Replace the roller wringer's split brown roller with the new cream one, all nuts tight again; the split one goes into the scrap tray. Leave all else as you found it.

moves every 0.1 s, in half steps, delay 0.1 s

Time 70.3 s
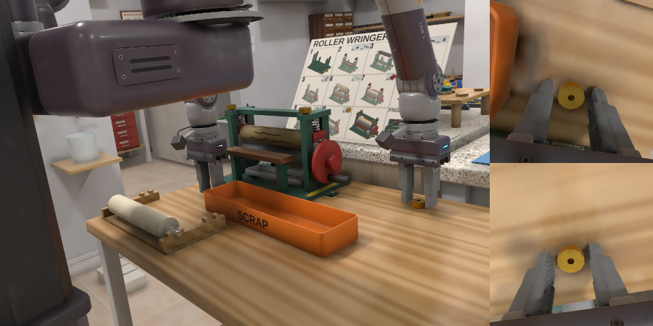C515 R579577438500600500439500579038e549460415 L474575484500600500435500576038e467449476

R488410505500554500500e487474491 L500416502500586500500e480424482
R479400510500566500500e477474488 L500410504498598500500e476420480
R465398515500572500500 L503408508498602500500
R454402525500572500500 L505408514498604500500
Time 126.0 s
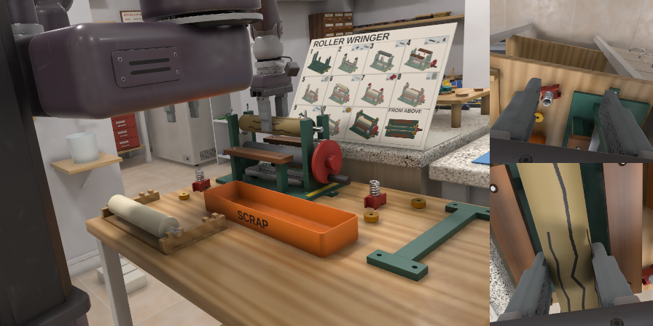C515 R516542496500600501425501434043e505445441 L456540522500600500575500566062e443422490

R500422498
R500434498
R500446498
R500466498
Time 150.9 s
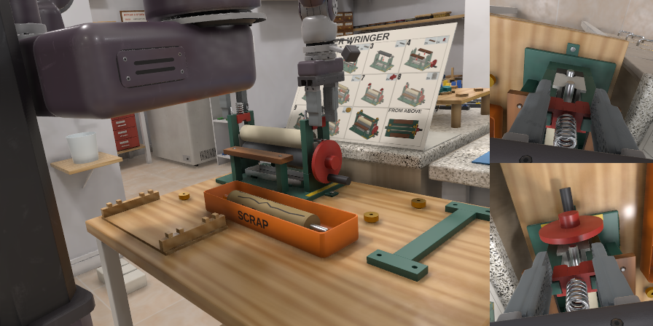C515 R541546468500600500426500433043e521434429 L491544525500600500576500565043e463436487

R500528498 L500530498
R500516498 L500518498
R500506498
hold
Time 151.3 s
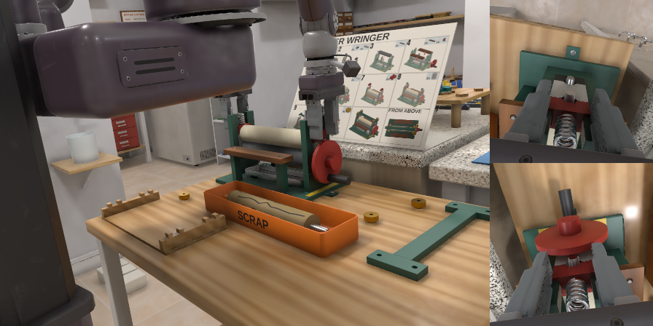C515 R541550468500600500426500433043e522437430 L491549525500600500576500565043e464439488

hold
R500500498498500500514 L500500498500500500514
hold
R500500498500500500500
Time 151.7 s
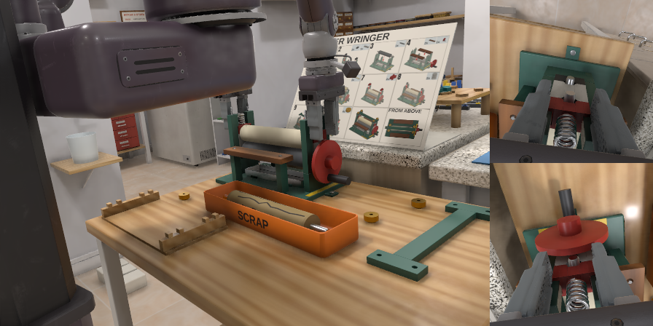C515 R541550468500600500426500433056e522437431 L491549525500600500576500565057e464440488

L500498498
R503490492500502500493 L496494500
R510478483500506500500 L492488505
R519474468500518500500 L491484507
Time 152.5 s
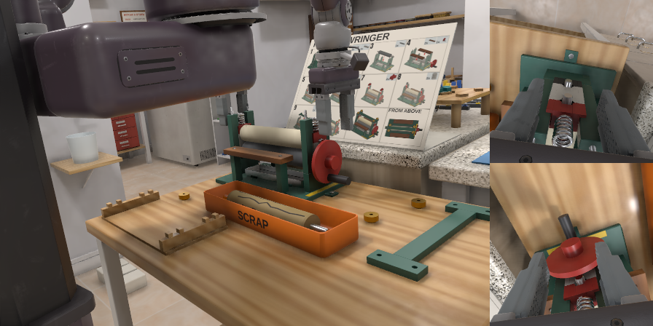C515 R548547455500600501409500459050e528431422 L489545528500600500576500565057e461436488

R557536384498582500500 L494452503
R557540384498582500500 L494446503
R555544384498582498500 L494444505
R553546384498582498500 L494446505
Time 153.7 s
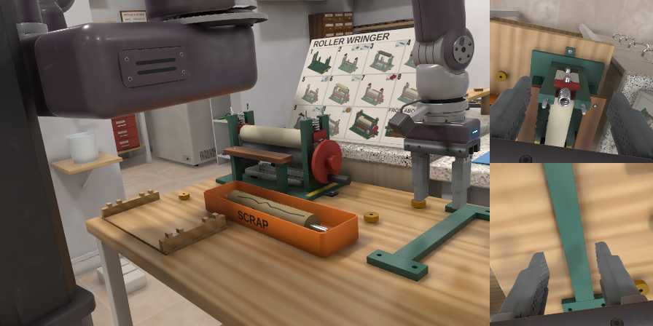C515 R573567404500600500435500576050e553443396 L487524530500600500575500566080e456424484

hold
hold
hold
hold
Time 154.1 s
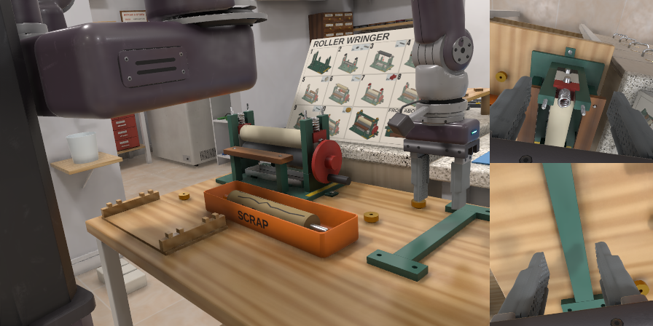C515 R573568404500600500435500576050e554443396 L487524530500600500575500566080e456424484

hold
L496500500
hold
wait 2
R496518500
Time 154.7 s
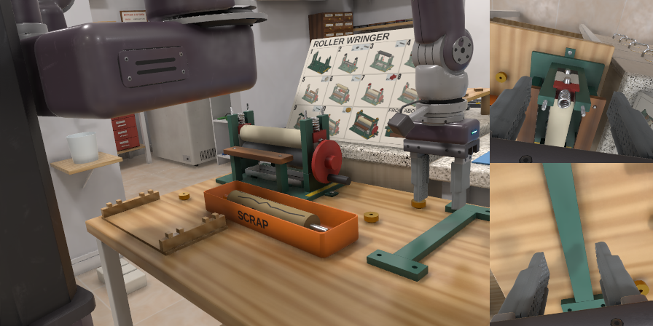C515 R573568404500600500435500576050e554443396 L487524530500600500575500566080e456424485

R496538500
R498546500
R500544500
R498542500 L498498498
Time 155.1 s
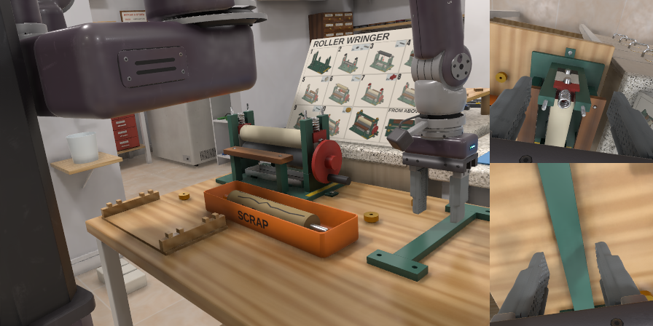C515 R573577404500600500435500576050e556452397 L487524530500600500575500566080e456424485

R498536500
R498520498
R498506498500500498460
R500498500500500498460
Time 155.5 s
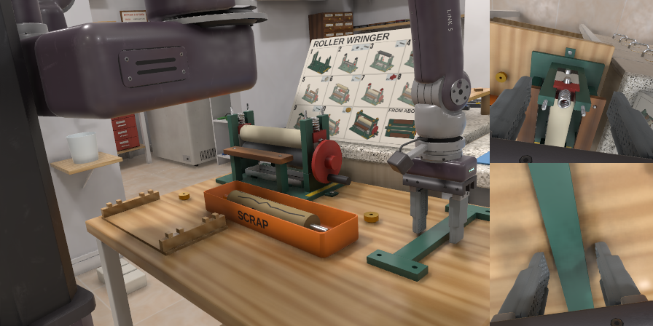C515 R572582404500600500435500576047e556457398 L487524530500600500575500566080e456424484

R498496500500500500468
hold
hold
hold
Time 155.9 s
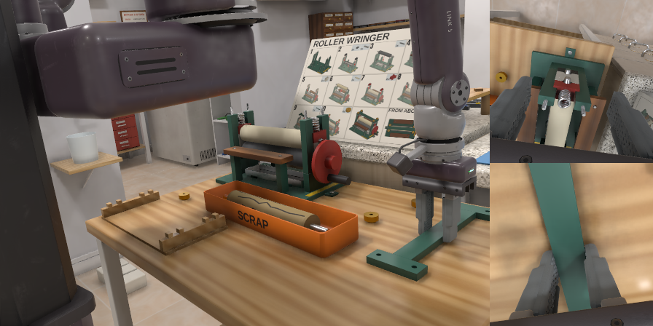C515 R573582404500600500435500576030e556457398 L487524530500600500575500566080e456424484

hold
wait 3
R498470498
R496442502
R484418524
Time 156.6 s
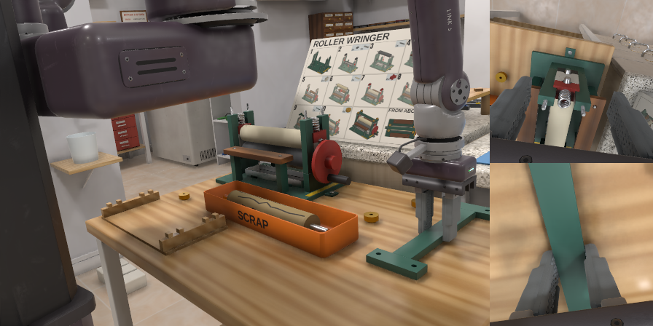C515 R573578404500600500435500576030e555451397 L487524530500600500575500566080e456424484

R468404547
R454402567
R446408582
R442416588
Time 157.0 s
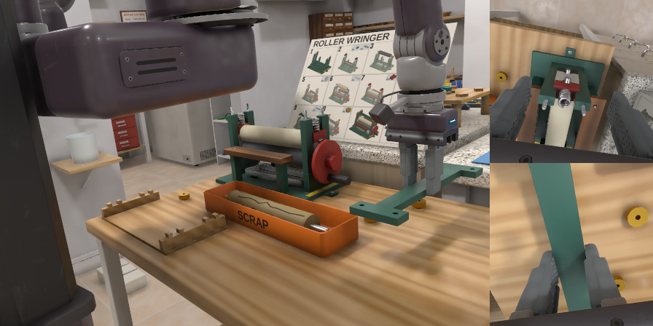C515 R564557417501600499436501577030e544434405 L487524530500600500575500566080e456424484

R440420590502498502500
R439424594502490502500
R439428596502480502500
R437432598502458502500
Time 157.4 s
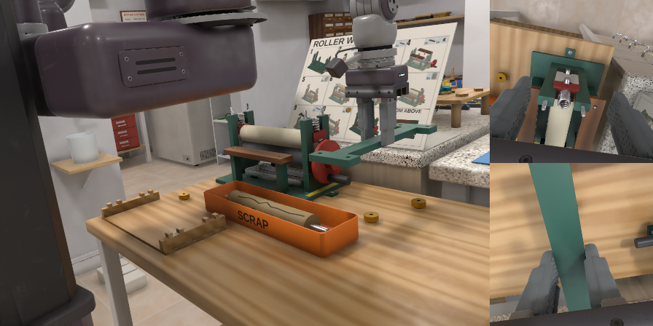C515 R554544435501600499432501573030e530423413 L487524530500600500575500566080e456424484

R435434599502436502500
R433438601500426500500
R434440603502424500500
R434446605502422502500
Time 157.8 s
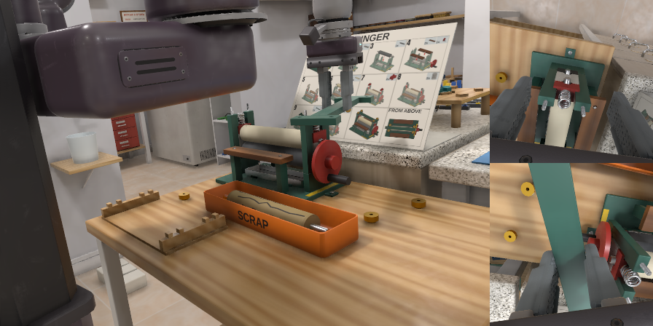C515 R541531456501600499406501535030e518418419 L487524530500600500575500566080e456424484

R434450607502422502500
R430460607502424502500
R430470607502426500500
R434492603504428500500
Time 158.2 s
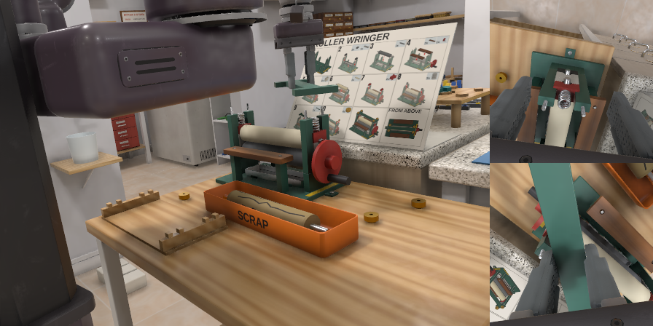C515 R527522479500600499402500479030e509422429 L487524530500600500575500566080e456424484

R441514592504432502500
R458536564502444502500
R477548534502458502500
R491534513504476500500
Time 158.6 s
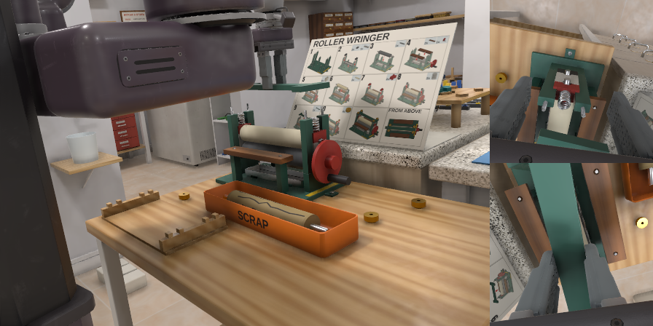C515 R517527496500600499422499438030e505434438 L486524531500600500575500566080e456424484

R496510500504490500500
hold
R500496496
hold
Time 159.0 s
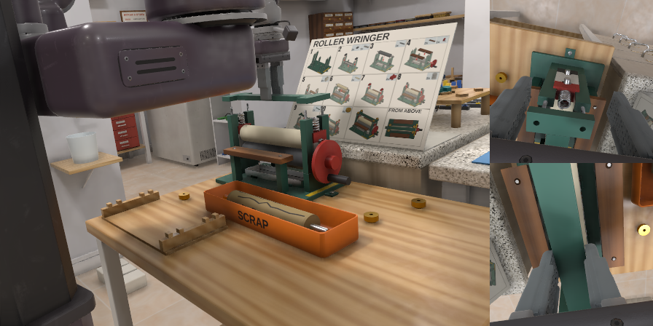C515 R516530496500600500427500432030e505435438 L487524530500600500575500566080e456424484

hold
R502498498
hold
R502496496
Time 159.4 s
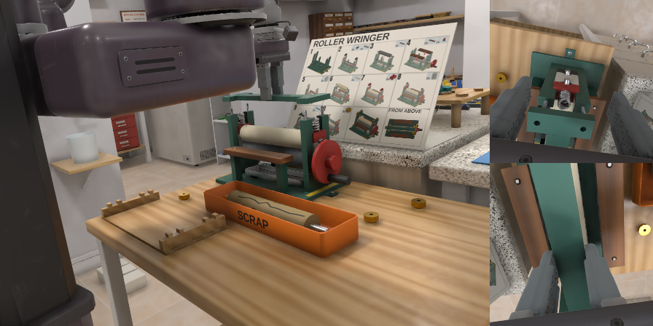C515 R516530497500600500427500432030e505435439 L487524530500600500575500566080e456424484

hold
hold
hold
R500504496500502500500
R500510496500504500500
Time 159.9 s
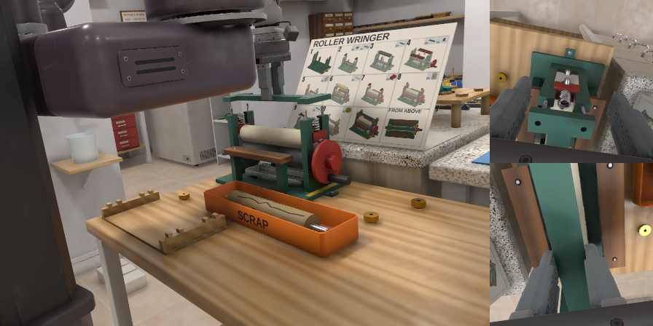C515 R517531497500600500426500433030e505436439 L487524530500600500575500566080e456424484

R500510496
R500508496
R500510496500500500500
R500510496
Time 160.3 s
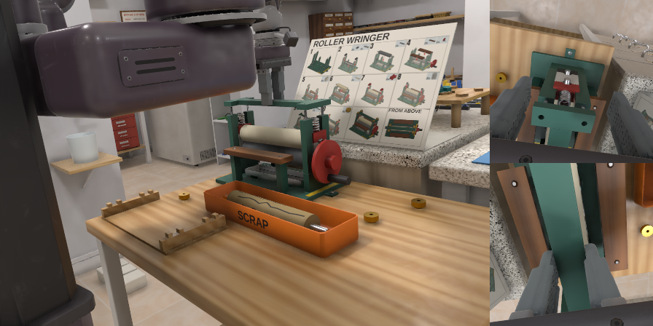C515 R516534496500600500425500434030e505438439 L487524530500600500575500566080e456424484

R500504498
hold
R500496496
hold
hold
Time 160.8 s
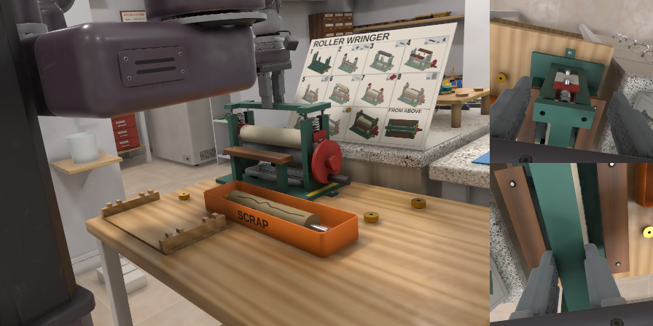C515 R516535496500600500425500434030e505438440 L487524530500600500575500566080e456424484

hold
hold
R500494496
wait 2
R500496496
hold
R500500496
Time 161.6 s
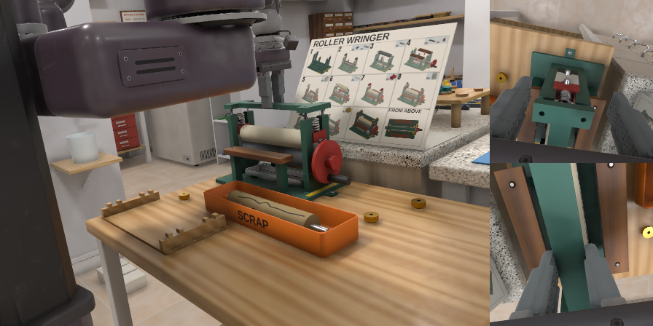C515 R516535496500600500425500434030e505438440 L487524530500600500575500566080e456424484

R500508496
R500514496
R500514498
R500510498
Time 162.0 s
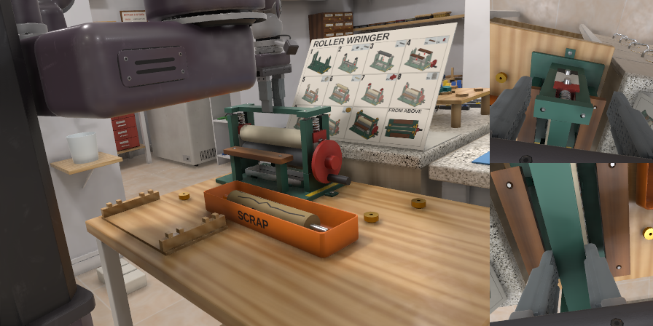C515 R516538496500600500425500434030e505440440 L487524530500600500575500566080e456424484

hold
hold
hold
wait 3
R502498496
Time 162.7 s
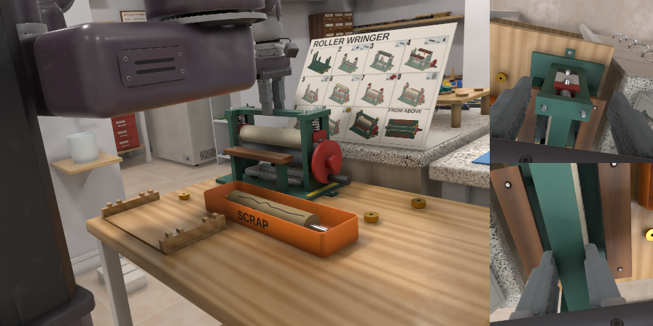C515 R516539496500600500425500434030e505441440 L487524530500600500575500566080e456424484

hold
hold
hold
R500502496500500500520
hold
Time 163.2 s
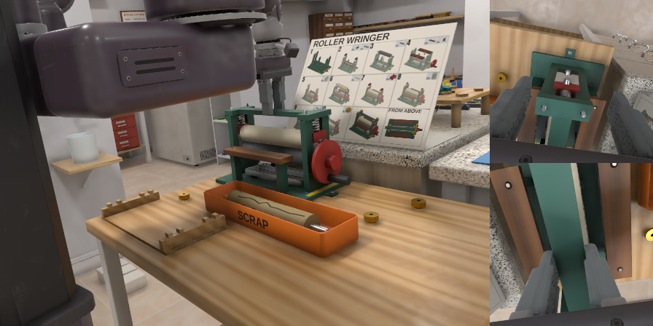C515 R516539496500600500425500434050e505441440 L487524530500600500575500566080e456424484

R500500498
hold
R500484496500502500488 L497504492500494500460
R500462496 L490514481500482500460
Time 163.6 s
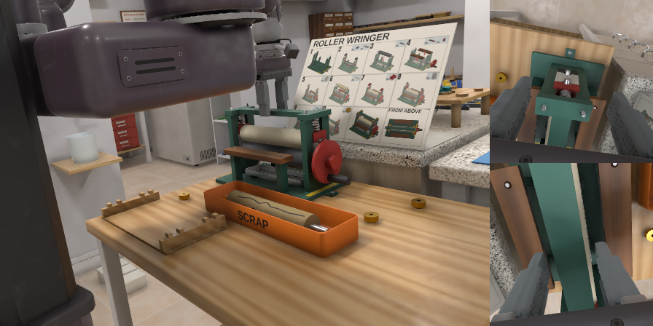C515 R516537496500600500425500434038e505440440 L486525530500600500573500569044e456424484

R508450481500510500500 L481526468500464500479
R520454458500524500500 L473540454500448500500
R537468428500538500500 L469550447500438500500
R553484398500552500500 L466556441500432500500
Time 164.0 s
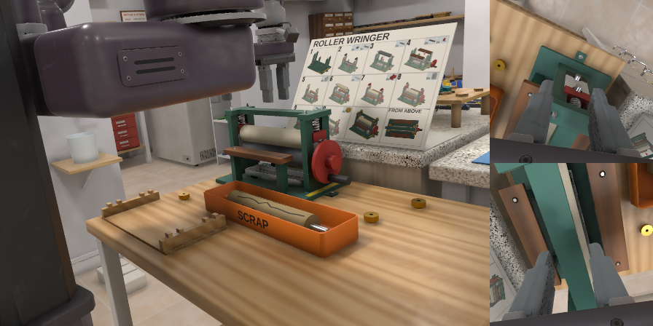C515 R522529486500600501413500451038e507430434 L480535521501600500541500591038e456423484

R561500384498560500500 L464558439500428502500
R563514379498562500500 L464558439500428502500
R563526381498560500500 L464558441500428500500
R561536382498560500500 L462560441500426500500
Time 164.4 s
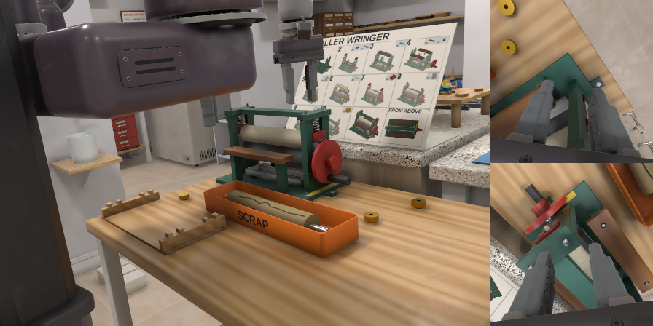C515 R533532464500600501401500488038e515421423 L474546510500600500495500600038e457427484

R559548386498562500500 L462560441500426502500
R556558390498562500500 L464558439500428502500
R552570397498562498500 L464558439500428500500
R549584405498562498500 L462558441502428500500
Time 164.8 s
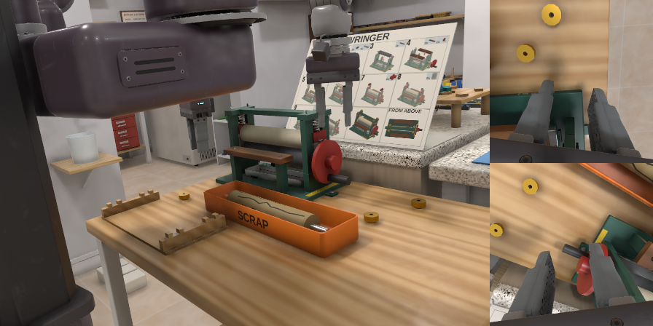C515 R545544442499600501405499532038e526424416 L466560497500600500444500583038e458434486

R542598418498562498500e537536492 L462558443502430500500e514550519
R534610434500562498500e560588498 L465554445500434500500
R524614454500556500500 L471546453500442500500
R511602471500548500500 L478536464500456500500
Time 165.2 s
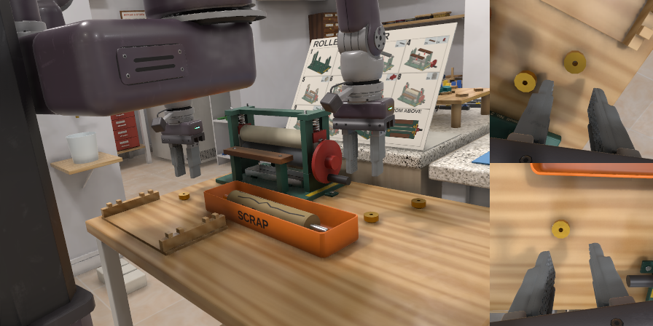C515 R552569427499600500431499573038e539442415 L459573485500600500410500543038e461445489

R505570485500534498500 L486520477500474500500
R499534492500516498500 L491508489500488500500
hold
hold
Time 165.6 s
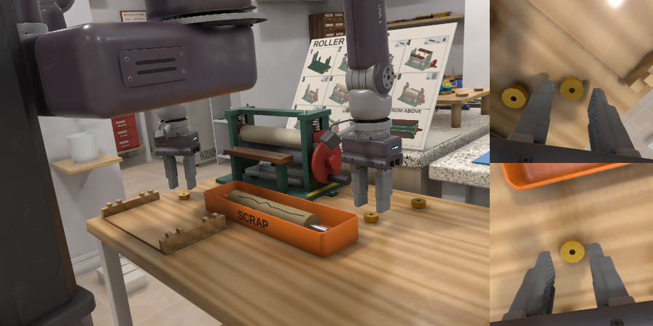C515 R553576426499600500440500580038e542450416 L457575483500600500406500535038e461448489

hold
hold
hold
R498498500 L502498500
hold
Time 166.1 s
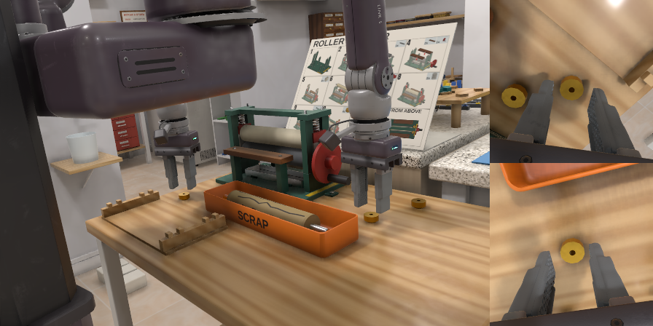C515 R552576426500600500440500580038e541450416 L458575484500600500406500535038e461448489

hold
hold
R498506500500486500500 L498510498500490500500
R498516500500474498500 L496522498500482500500
R500526500500478498500 L496530500
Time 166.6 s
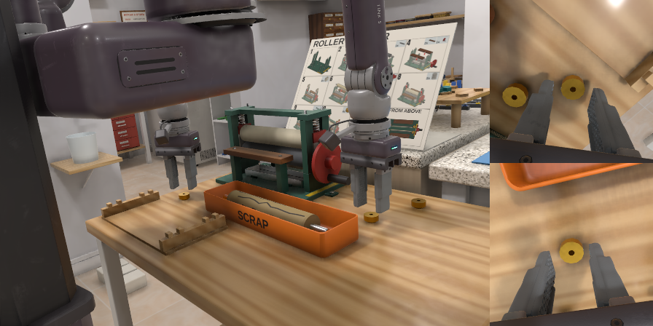C515 R552578426500600500432500574038e541452417 L457577484500600500404500529038e462451490

R500530500 L498528500500496498500
R500520498 L500516498
R500506498502500500462 L500504498500500500462
hold
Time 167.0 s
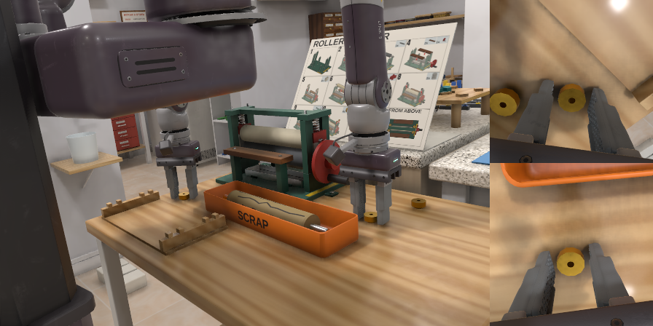C515 R553582427500600500429500571038e542456417 L458581484500600500404500527038e462455490

hold
R498498498
hold
L498498498
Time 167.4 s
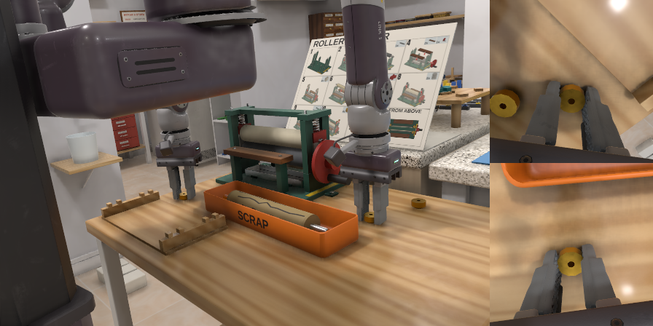C515 R552582426500600500429500571024e542456417 L457581484500600500404500527025e462455490

hold
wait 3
R498474498500496500500 L500482498
R498448500500484500500 L500460500500496500500
R498426502500452500500 L500438500500474500500
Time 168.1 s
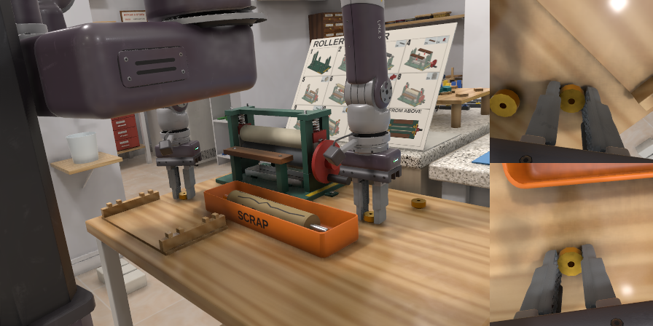C515 R552577426500600500426500567024e541451417 L458577484500600500403500526025e461451490

R498414502500420500500 L502424504500448500500
R497406506498402500500 L509414509500430500500
R495404513498398500500 L518408516500420500500
R494404519498396500500 L527408526500416502500
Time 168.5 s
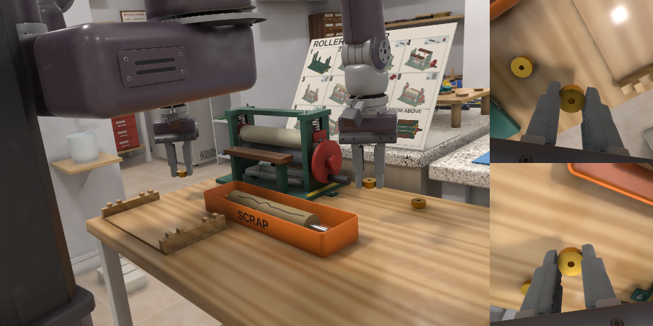C515 R552561428501600500401501517024e537434414 L459562485501600500401501487025e459433485

R493406527500394502500 L534410535500414502500
R491410535500394502500 L542418540500416500500
R490414543500394500500 L549424548500416500500
R487420553500394500500 L553432553500416500500
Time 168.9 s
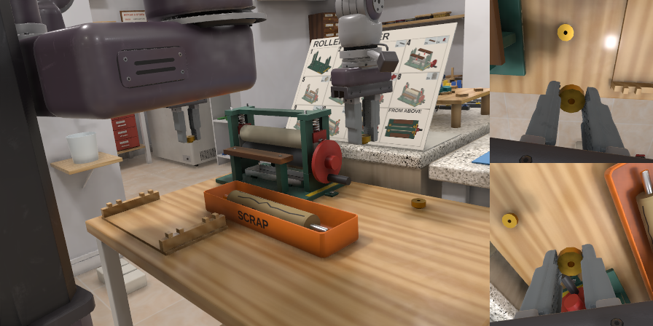C515 R551542434500600500418500443024e529420411 L467544493500600500427500432025e456418478

R484428564500394500500 L558440557500416500500
R483438574500394500500 L562448560500416500500
R482450582500394500500 L564454564500416500500
R480464588500396502500 L566460564502416500500
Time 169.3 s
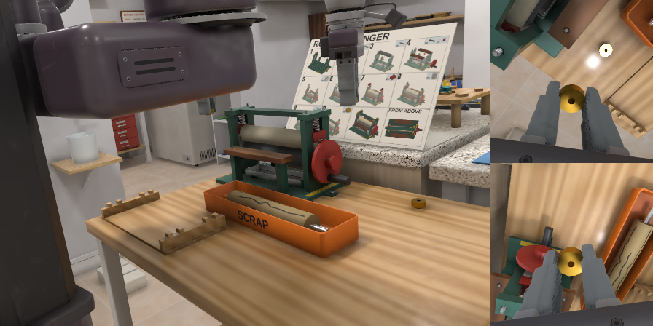C515 R548527450500600500491500400024e522415414 L481531507500600499488499401025e457416477

R479476592500396502500 L566466564502418500500
R479488592502396500500 L566472564502420500500
R480498588504402500500 L562478560502424500500
R483504572502418502500 L551484547502438500500
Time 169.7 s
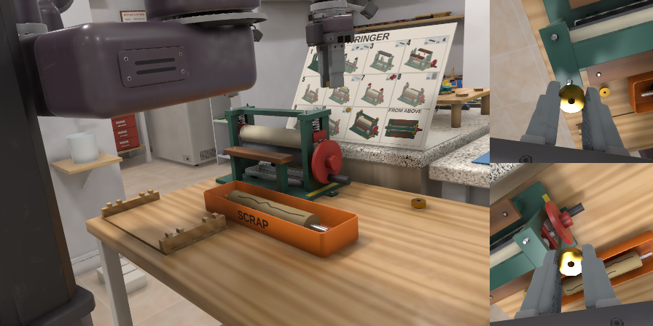C515 R544524468500600499555499416024e519421423 L493525519500600499540500408025e461423480

R487506551502438502500 L535490533502458500500
R493504527502466500500 L518494516502478500500
hold
R498498498502500500500
